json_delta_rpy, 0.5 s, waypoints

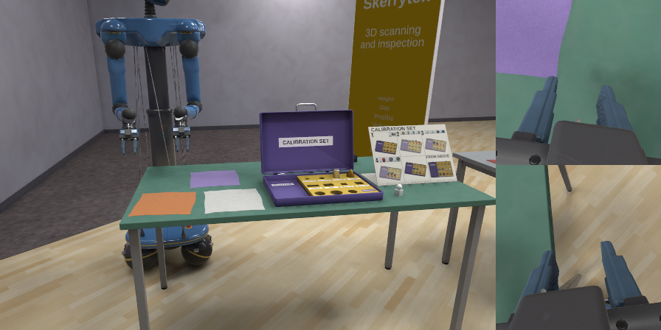R 460 -139 131, 58 0 -82, 0 -100 0, 48. L 460 141 131, 58 0 -82, 0 -100 0, 44. Base. Camera 2361 154 594, -94 17 -29, 18 98 -1

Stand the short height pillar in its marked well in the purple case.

{"right": {"position": {"x": 0.2, "y": -0.8, "z": -0.3}, "rotation": {"roll": 0.1, "pitch": 0.0, "yaw": 0.0}}, "left": {"position": {"x": 0.1, "y": -0.9, "z": 0.1}, "rotation": {"roll": 0.1, "pitch": 0.0, "yaw": 0.0}}, "base": {"forward": -0.7, "left": 25.5, "turn_left": -2.1}}
